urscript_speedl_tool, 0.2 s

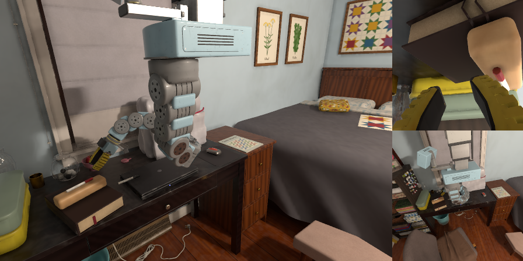R -487 450 853, -59 72 -36, 63 14 -76, 34. Base. Camera 596, -1 32 95, 100 3 0

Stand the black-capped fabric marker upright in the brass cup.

speedl(in_tool([0.203, -0.027, -0.061, 0.24, 0.06, 0.15]), a=5)
rq_move(174)
set_base([0.000, 0.000, 0.00])
